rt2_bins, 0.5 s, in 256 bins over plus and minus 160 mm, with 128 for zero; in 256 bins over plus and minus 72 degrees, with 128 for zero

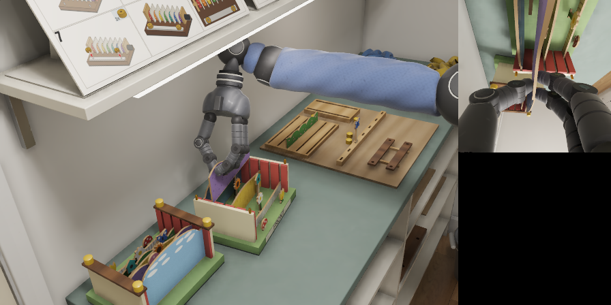R 934 -598 997, 28 43 -86, -81 58 3, 0, tips 0 -12 176, 15 10 178, -15 9 178. Base. Camera 1041 322 1595, -12 -84 -52, -98 19 -7

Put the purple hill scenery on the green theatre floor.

0 126 125 120 131 125 129 255 128 128 128 128 128 128 128 128 128 128 128 128
